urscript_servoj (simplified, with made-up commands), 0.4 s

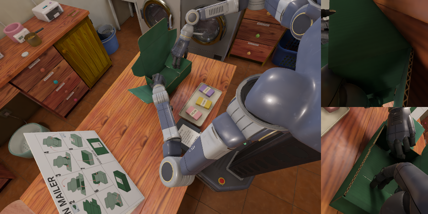R joints 34 78 -99 71 112 -58 -63, 515 -88 885, 0 -5 -100, 0 100 -5, 55, tips 15 14 124, 23 80 125, 6 88 125, -10 40 66, -21 39 60. L joints 62 44 -101 91 49 -19 -75, 567 114 859, 84 5 -54, -6 100 -1, 0, tips 14 -37 124, 23 -49 125, 6 -50 125, -10 -43 56, -22 -42 51. Torso joints 596. Base. Camera 121 453 1550, 39 -31 -87, -75 -65 -10
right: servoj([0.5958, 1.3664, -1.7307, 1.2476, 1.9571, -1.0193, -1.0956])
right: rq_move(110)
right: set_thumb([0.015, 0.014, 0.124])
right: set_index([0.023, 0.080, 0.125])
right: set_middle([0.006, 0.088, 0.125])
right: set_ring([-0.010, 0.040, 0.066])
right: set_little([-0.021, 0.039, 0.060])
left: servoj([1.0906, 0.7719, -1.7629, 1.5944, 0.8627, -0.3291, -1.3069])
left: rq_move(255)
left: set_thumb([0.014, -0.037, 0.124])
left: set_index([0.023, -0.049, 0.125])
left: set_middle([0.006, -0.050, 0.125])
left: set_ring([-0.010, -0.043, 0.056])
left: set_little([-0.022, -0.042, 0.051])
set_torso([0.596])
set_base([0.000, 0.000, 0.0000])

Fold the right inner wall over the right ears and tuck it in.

right: servoj([0.5058, 1.4404, -1.7956, 1.2409, 1.8698, -1.0464, -0.9508])
right: rq_move(140)
right: set_thumb([0.015, 0.022, 0.124])
right: set_index([0.024, 0.076, 0.125])
right: set_middle([0.006, 0.084, 0.125])
right: set_ring([-0.010, 0.040, 0.063])
right: set_little([-0.021, 0.039, 0.058])
left: servoj([1.1155, 0.7517, -1.8112, 1.5657, 0.8442, -0.2456, -1.3549])
left: rq_move(254)
left: set_thumb([0.018, -0.060, 0.114])
left: set_index([0.021, -0.039, 0.120])
left: set_middle([0.005, -0.038, 0.118])
left: set_little([-0.021, -0.042, 0.051])
set_torso([0.595])
set_base([0.000, 0.000, -0.0002])
